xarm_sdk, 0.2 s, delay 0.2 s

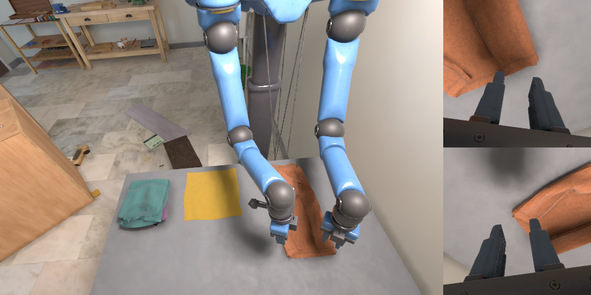R 605 -70 933, 12 14 -98, -91 40 -5, 32. L 623 100 892, 9 3 -100, 56 82 8, 32. Base. Camera 843 -241 1643, -68 -1 -73, 6 100 -6
right.set_servo_cartesian([604.6, -70.2, 933.4, -177.0, 10.3, -113.4])
right.set_gripper_position(287)
left.set_servo_cartesian([622.6, 99.6, 892.2, 175.7, 3.4, 145.6])
left.set_gripper_position(290)
base.move(0.0, 0.0, 0.0)

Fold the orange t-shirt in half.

right.set_servo_cartesian([614.1, -57.2, 928.1, -179.4, 9.7, -106.3])
left.set_servo_cartesian([626.0, 107.3, 900.0, 178.5, 4.3, 129.2])
base.move(-0.1, 0.0, 0.0)
